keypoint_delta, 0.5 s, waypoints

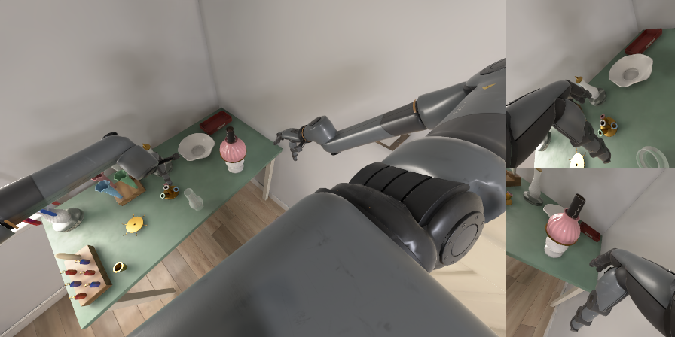R 146 586 482, 0 100 0, -59 0 80, 96, tips 17 -13 122, 29 106 123, 6 107 125, -18 107 121. L -357 572 356, 0 100 0, 59 0 -80, 96, tips 17 13 122, 29 -106 123, 6 -107 125, -18 -107 121. Base. Camera 833, 0 84 55, 100 0 0

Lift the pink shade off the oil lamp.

R499558501 L500558500
